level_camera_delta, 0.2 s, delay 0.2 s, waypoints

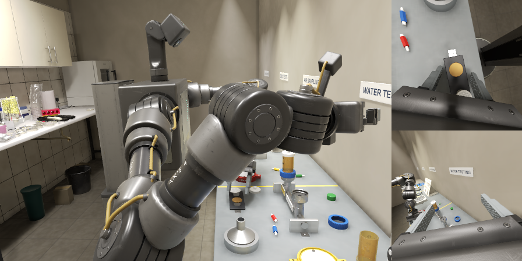R 268 102 497, 65 12 75, 76 -7 -65, 110. L 141 479 956, -20 92 -35, -87 0 49, 64. Base. Camera 541, -1 23 97, 100 6 0

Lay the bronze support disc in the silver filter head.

R500500500 L499509497500500500500 B500500500
